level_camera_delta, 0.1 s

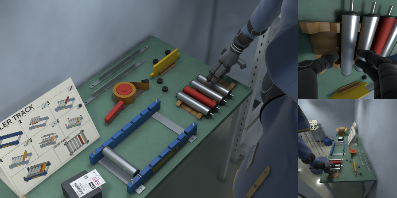R 329 1403 1489, -43 89 -15, -60 -41 -69, 44, tips 0 -34 176, 15 32 178, -15 32 178. Base. Camera 1460, 0 72 70, 100 -1 0

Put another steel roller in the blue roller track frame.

R497514495500500500496t500503500i500497500m500497500 B500500500
